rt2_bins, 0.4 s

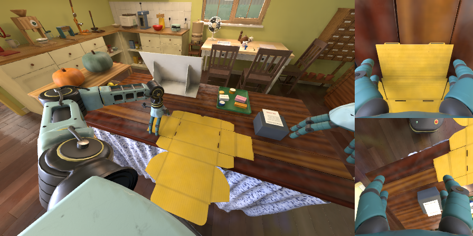R 545 -163 1107, 0 0 -100, 0 100 0, 112, tips 19 -66 131, 19 66 131, -19 66 131, -19 -66 131. L 412 414 909, 0 -1 -100, 94 33 0, 112, tips 19 81 121, 19 -81 121, -19 -81 122, -19 81 121. Base. Head 39 45. Camera 117 52 1414, 55 44 -71, 62 -78 0

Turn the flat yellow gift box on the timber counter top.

0 128 128 128 128 128 128 0 128 128 128 128 128 128 128 128 128 128 128 128 128 129 125 129 127 128 0 128 128 129 128 128 128 128 128 128 128 128 128 128 128 128 128 128
